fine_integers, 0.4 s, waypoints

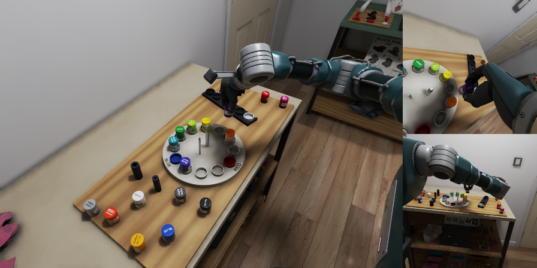R 504 -233 151, 1 0 -100, 75 -66 1, 22, tips 15 28 124, 24 65 125, 6 65 125, -10 43 56, -22 42 51. Base. Camera 233 289 609, 42 -57 -71, -82 -58 -1
50430,-23281,15147,28545,12986,50,2220,1498,2780,12389,2402,6465,12538,645,6536,12496,-1012,4340,5579,-2205,4206,5104,0,0,0

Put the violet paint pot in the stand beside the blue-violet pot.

48552,-9084,18083,28579,13094,-42,757,1784,5449,11389,2159,4980,12039,581,5132,11897,-1022,4366,5554,-2134,4122,5072,-11,-15,2
